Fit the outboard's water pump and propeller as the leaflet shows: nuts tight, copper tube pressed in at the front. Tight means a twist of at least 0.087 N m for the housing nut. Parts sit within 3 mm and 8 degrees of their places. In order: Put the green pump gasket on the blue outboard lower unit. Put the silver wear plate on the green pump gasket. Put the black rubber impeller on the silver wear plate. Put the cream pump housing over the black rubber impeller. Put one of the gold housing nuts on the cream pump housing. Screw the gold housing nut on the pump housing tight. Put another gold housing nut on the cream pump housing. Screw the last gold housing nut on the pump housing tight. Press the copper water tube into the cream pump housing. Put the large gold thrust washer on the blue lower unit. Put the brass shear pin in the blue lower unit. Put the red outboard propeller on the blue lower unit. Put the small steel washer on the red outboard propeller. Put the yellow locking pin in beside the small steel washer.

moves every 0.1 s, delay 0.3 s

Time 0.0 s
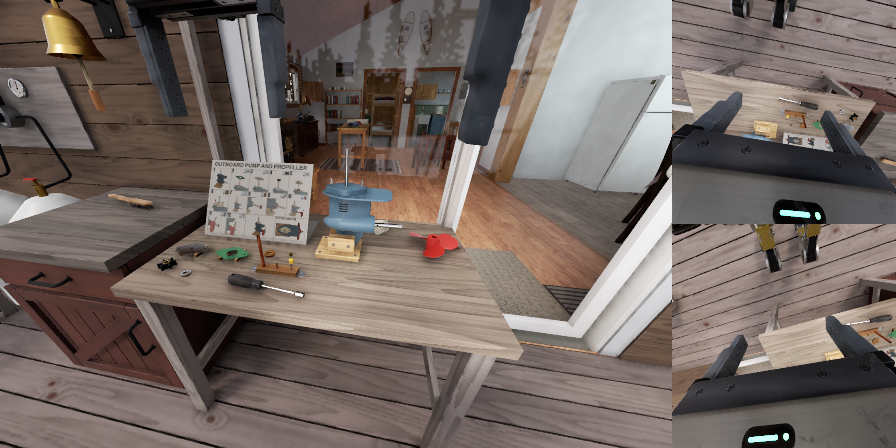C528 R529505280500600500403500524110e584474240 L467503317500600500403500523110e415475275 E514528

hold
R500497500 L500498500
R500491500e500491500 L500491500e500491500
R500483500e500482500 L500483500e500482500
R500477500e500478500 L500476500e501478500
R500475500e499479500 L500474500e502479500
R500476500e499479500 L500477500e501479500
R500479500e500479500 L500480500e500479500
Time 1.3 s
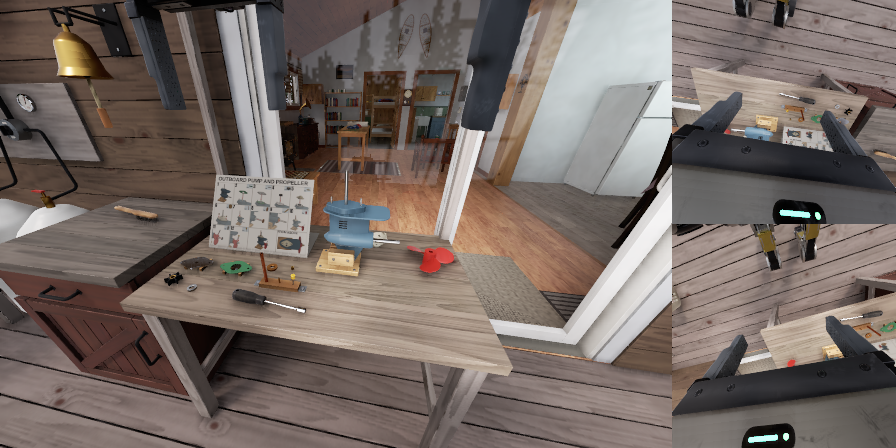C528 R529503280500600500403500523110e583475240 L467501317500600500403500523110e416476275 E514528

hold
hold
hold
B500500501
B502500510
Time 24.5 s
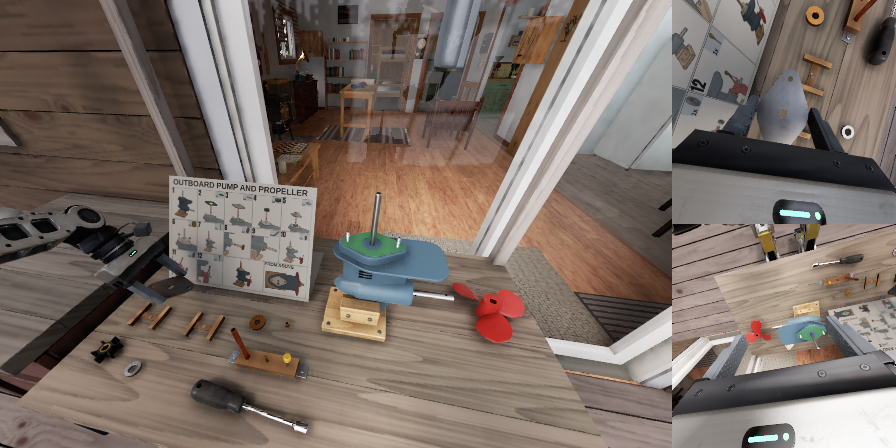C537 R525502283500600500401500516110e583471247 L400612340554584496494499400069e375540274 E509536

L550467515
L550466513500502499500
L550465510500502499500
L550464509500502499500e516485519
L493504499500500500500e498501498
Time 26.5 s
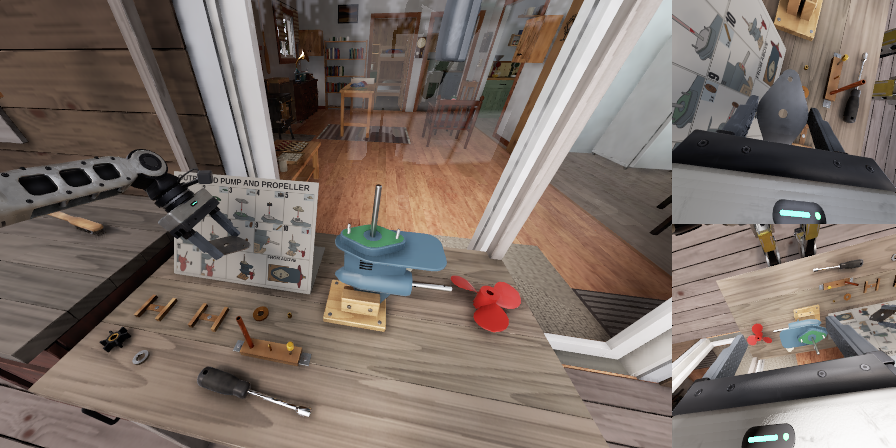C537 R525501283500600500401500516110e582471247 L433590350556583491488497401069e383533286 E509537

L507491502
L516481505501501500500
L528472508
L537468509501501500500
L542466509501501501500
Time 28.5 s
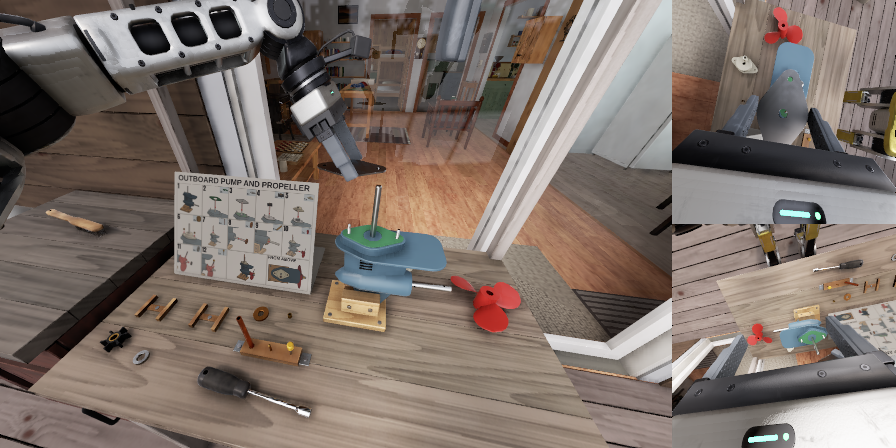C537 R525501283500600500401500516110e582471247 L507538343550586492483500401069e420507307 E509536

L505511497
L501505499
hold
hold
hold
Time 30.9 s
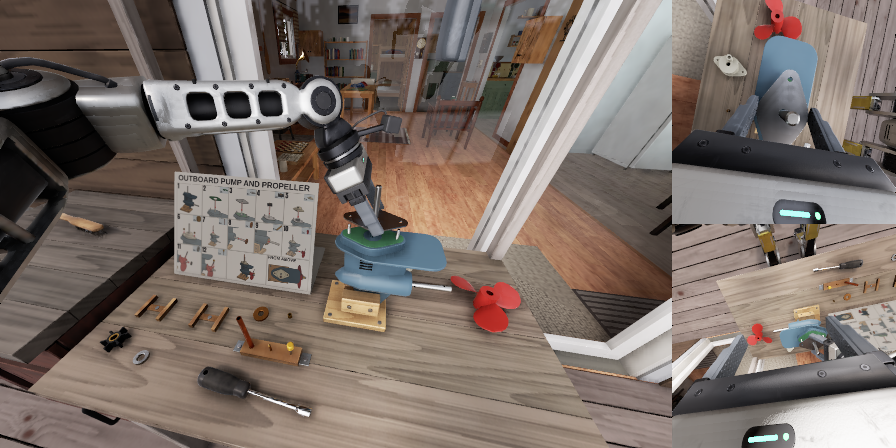C537 R525501283500600500401500516110e582471247 L516563337549587492483500401069e424514311 E509536

hold
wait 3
L499503500500501500500
L499508500500501499500
L500510500
L500510500
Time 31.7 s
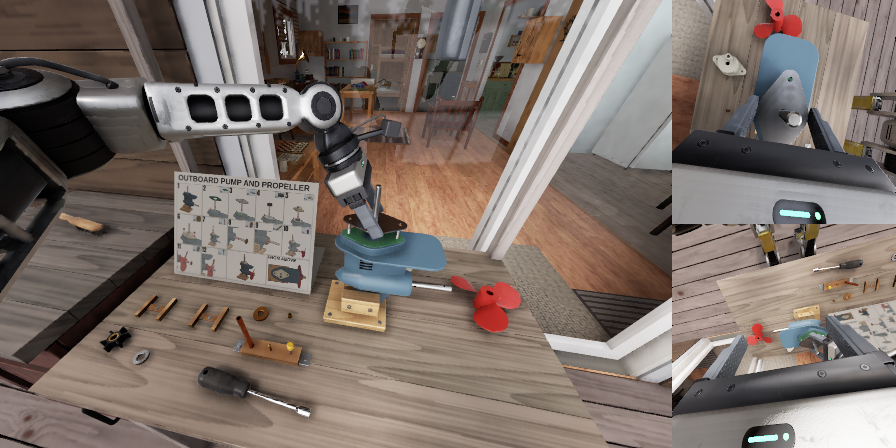C537 R525501283500600500401500516110e582471247 L516564337549587492483500401069e424514311 E509536

L500511500
L500511500
L500507500
hold
hold
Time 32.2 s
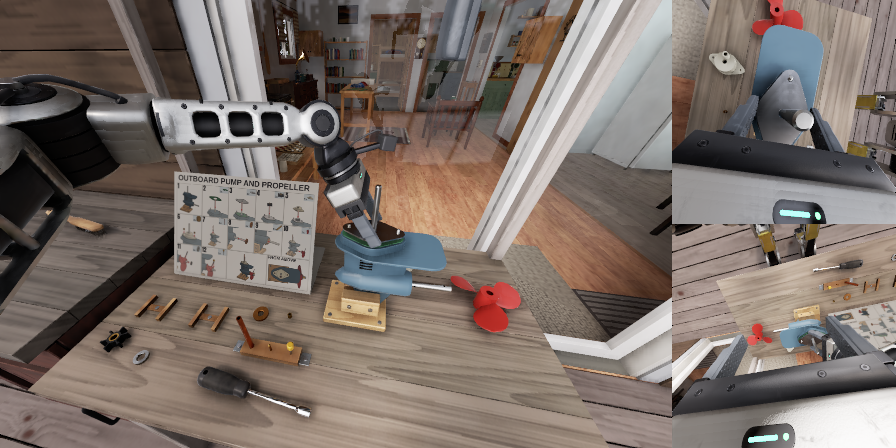C537 R525501283500600500401500516110e582471247 L516569338550586491482500402069e423517312 E509536

L500500500500500500500
hold
hold
hold
L500500500500500500516
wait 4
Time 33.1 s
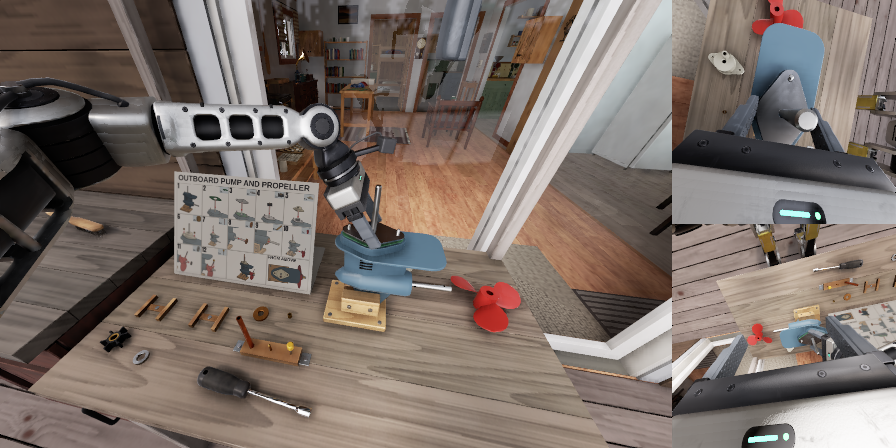C537 R525501283500600500401500516110e582471247 L516570338550586491482500402080e423518312 E509536

hold
L493489501
L485479503500500501500
L480474503500501501500
L478478501500502500471
L470492498500503500500
L461508495500505501500
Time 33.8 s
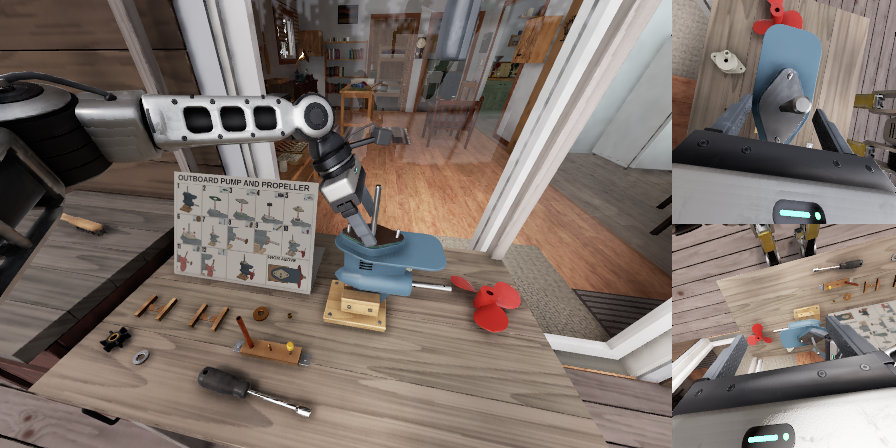C537 R525501283500600500401500516110e582471247 L513565338550586491482500402085e421516311 E509536

L452519492500507501500e464510485
L447523490501508501500
L445524489501509501500
L444525490500509501500
L444525490500508501500
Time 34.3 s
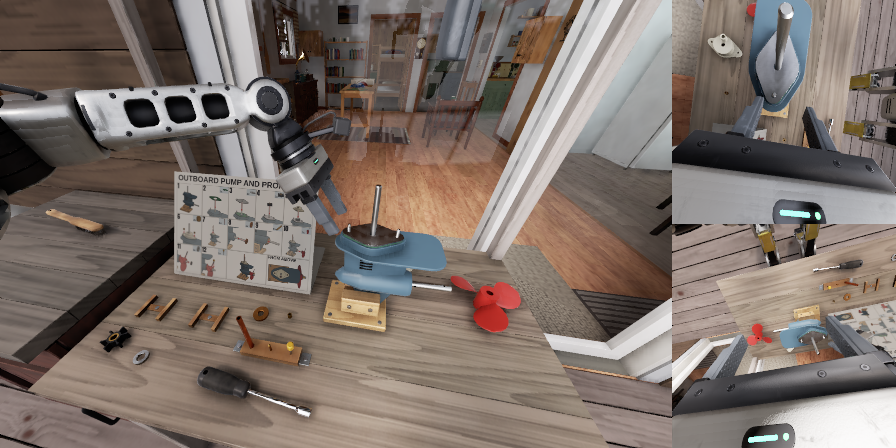C537 R525501283500600500401500516110e582471247 L494564336548587488475500403056e407518305 E509536

L444525490500508501500
L445524490500509501500e474511473
L445524490500509501500e477507472
L445525490500508501500
L444525490500508501500
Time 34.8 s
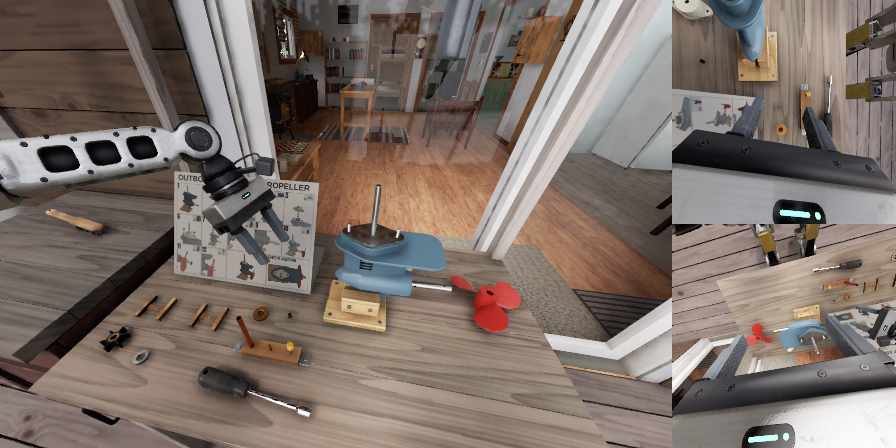C537 R525501283500600500401500516110e582471247 L464577330545587482460501408056e387527291 E509536

L444525490499508501500
L445525489499508501500
L445525490500508501500
L444524490500508500500
L444524490499508500500
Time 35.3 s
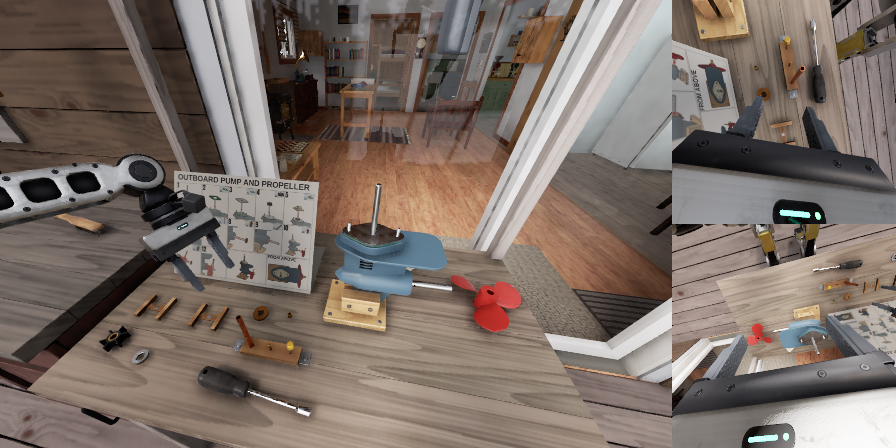C537 R525500283500600500401500516110e582470247 L434590325541587475446501416056e376532276 E509536

L445525490499509501500
L445525490500509501500
L445525490500508500500e499501500
L446525490499507500500
L449524492499507500500
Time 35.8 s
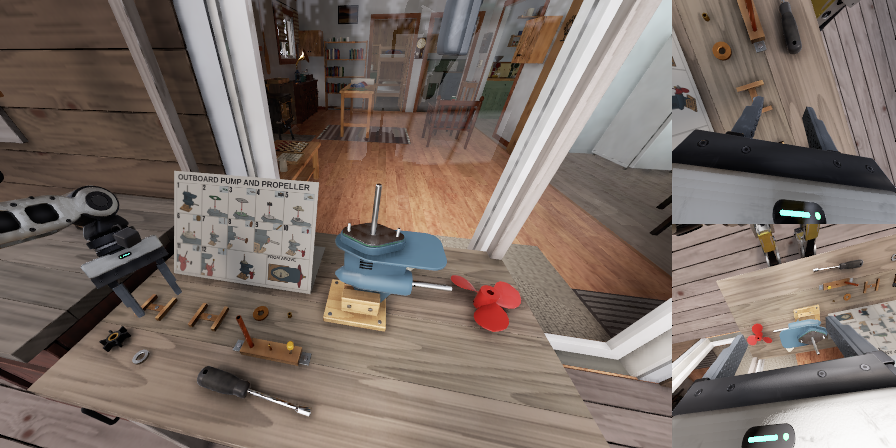C537 R525500283500600500401500516110e582470247 L404603319537587468434500425056e372536268 E509536

L457522492500507500500
L468518495500505500500
L483511498
hold
hold
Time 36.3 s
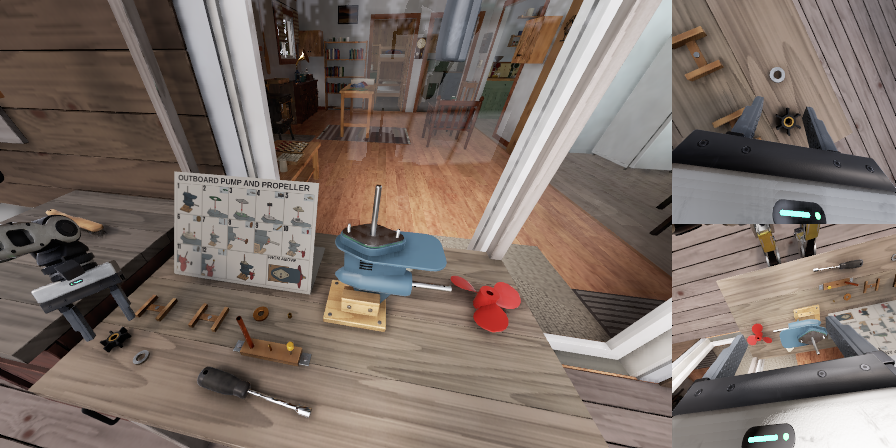C537 R525501283500600500401500516110e582471247 L376617313533586462425500434056e374538271 E509536

hold
hold
hold
hold
L500504501500493500500
L501510502500485500500
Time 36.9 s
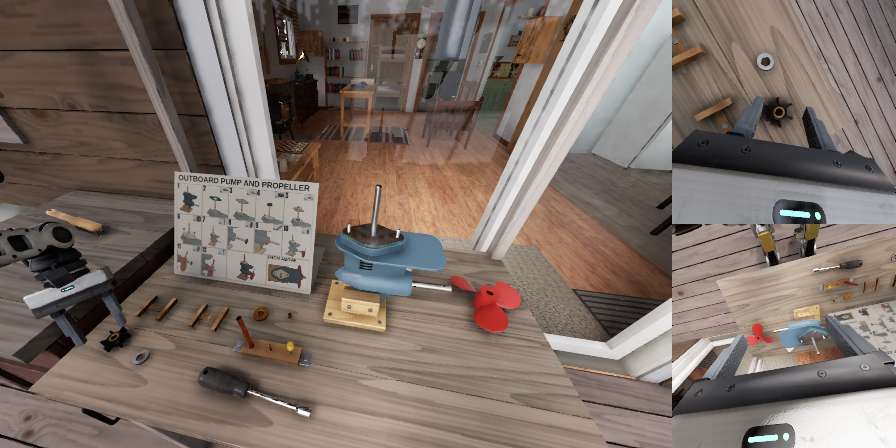C537 R525501283500600500401500516110e582471247 L372620313532586461423500436056e375540273 E509536

L501513503500483500500
L501514503501485500500
L500517502501491500500
L500518500
L500512500
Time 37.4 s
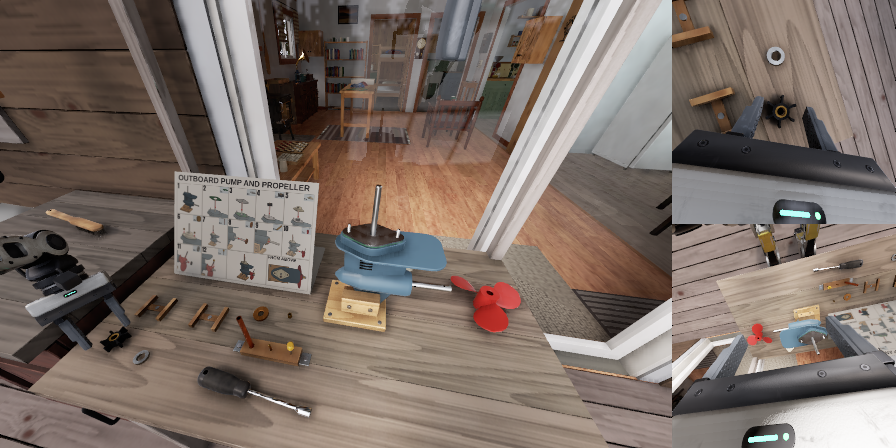C537 R525501283500600500401500516110e582471247 L372624314539587469438500422056e375541273 E509536

hold
hold
L500499500500500500497
L500500500500500500496
L500500500500500500497
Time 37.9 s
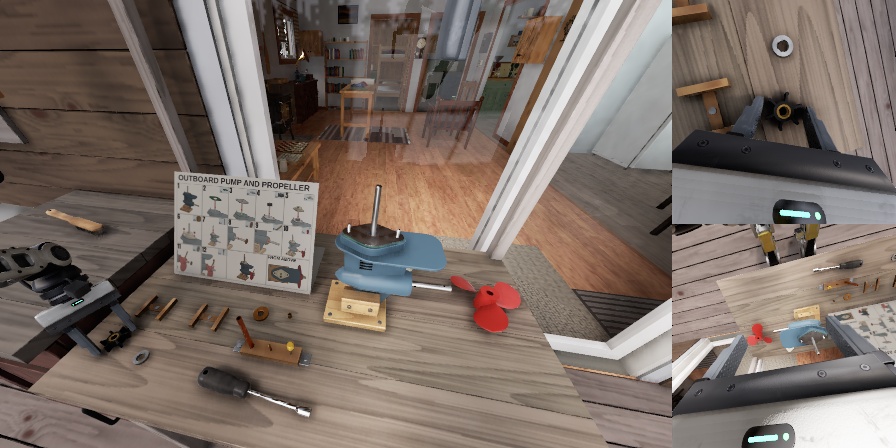C537 R525501283500600500401500516110e582471247 L372630314541587471442500419056e376544275 E509536

hold
L500500500500500500497
hold
L500500500500500500497
hold
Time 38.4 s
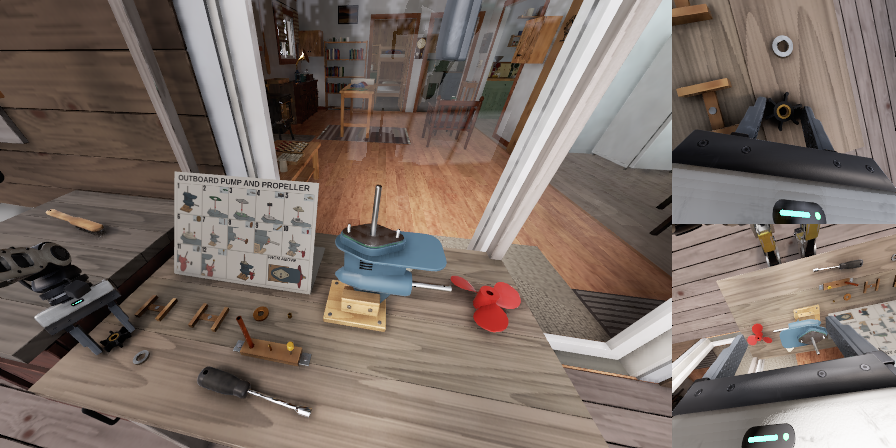C537 R525501283500600500401500516110e582471247 L372630314541587471442500419047e376544275 E509536

L500500500500500500497
hold
hold
hold
L501489501500500500497
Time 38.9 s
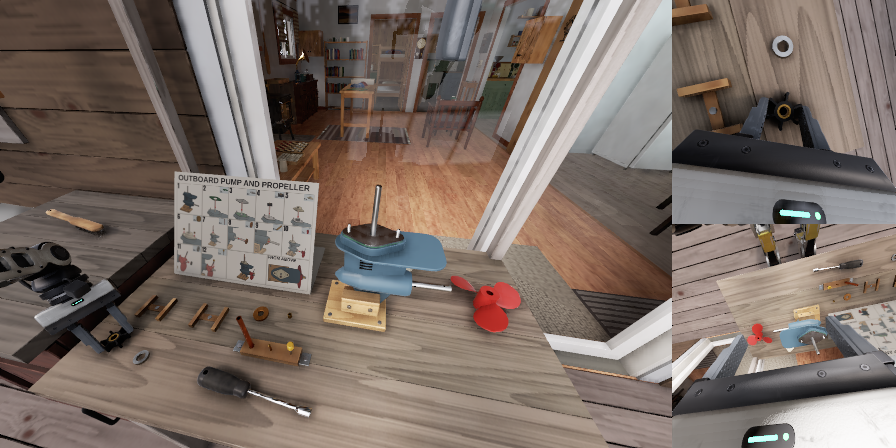C537 R525501283500600500401500516110e582471247 L372630314541587471442500419043e376544275 E509536

L503479503500499500496
L512478512499498501508
L524483522499497500500e504492509
L535484531499496500500
L541482534499495500508
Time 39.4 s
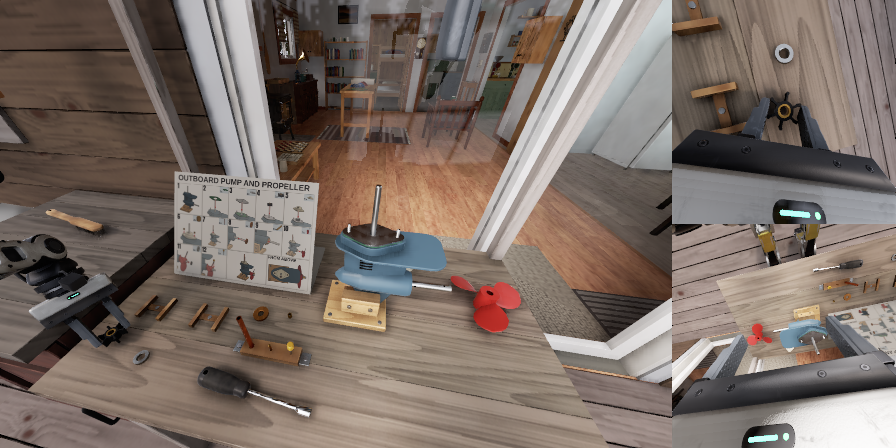C537 R525501283500600500401500516110e582471247 L373624315541587472443500418041e375542273 E509536

L545479534499495500500
L546477534499495500500
L547476531499495500500
L548475529499495500500
L548474526500495500500e512489518
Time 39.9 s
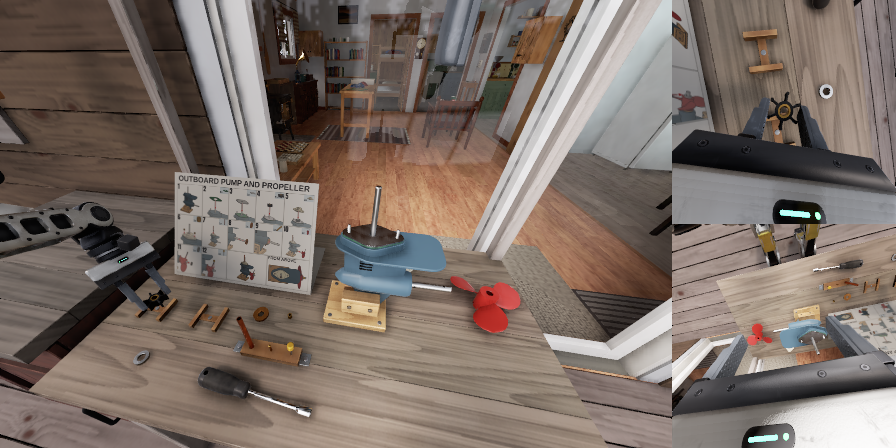C537 R525501283500600500401500516110e583471247 L391616330542587473449498414040e378539280 E509536

L548473524500495500500
L548471521500495500500
L549469519499495500500
L550468516500495500500
L550468514500496500500
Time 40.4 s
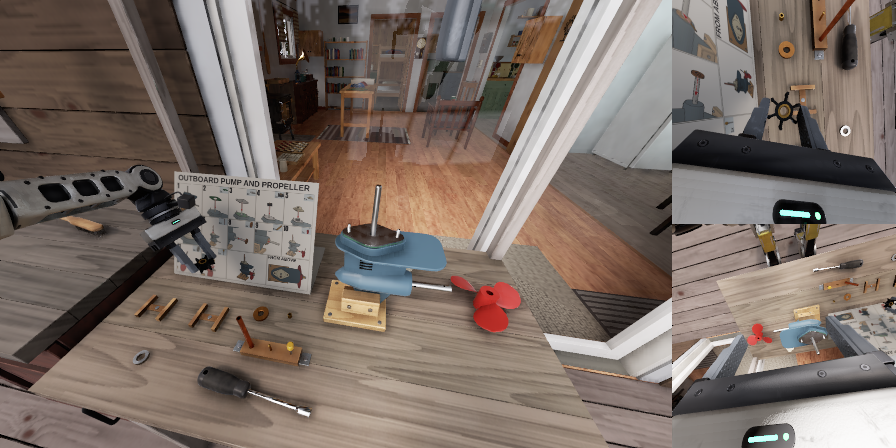C537 R525501283500600500401500516110e582471247 L419600347544587476458497409039e385534290 E509536

L549468511500496500500e518484514
L550466508500496499500e519482514
L549466505500496500500
L549466503500496500500
L549465500501496500500
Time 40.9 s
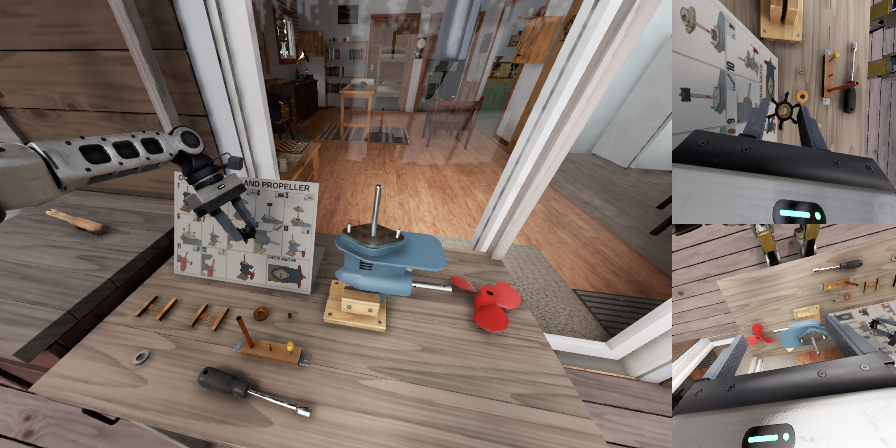C537 R525501283500600500401500516110e582470247 L446582355546587480466496406040e394528298 E509536

L549465497501497499500
L549465494501497499500e522480508
L549465491500496500500e523478506
L548466488501496500500e522479504
L547466485501497499500e522480503
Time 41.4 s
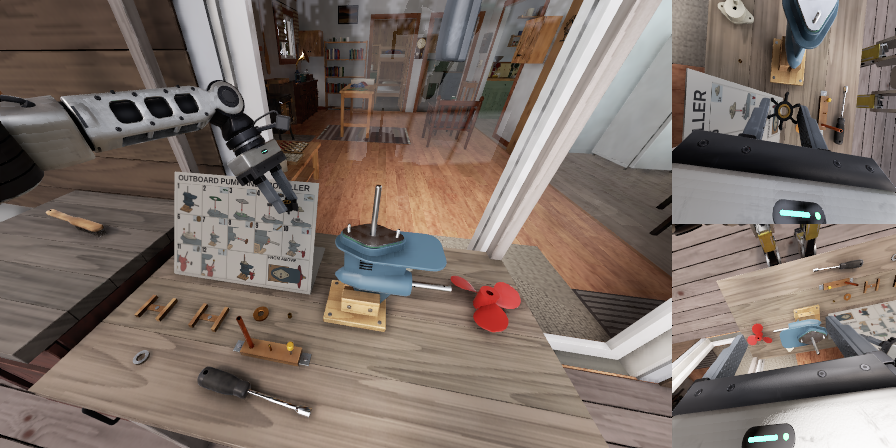C537 R525501283500600500401500516110e582471247 L473564355547587483472497404040e405519305 E509536

L547467482501497499500e522480501
L547469479501497499500e523479500
L544474477501497500500
L538479477501497500500
L529492481501498499500
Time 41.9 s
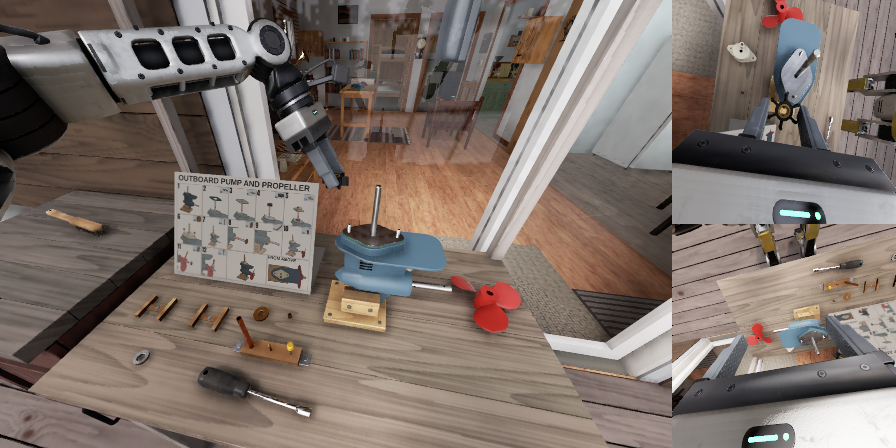C537 R525501283500600500401500516110e582471247 L499545347548587488478498402040e418508307 E509536

L519502487501499499500
L509505494
L502502498
hold
hold
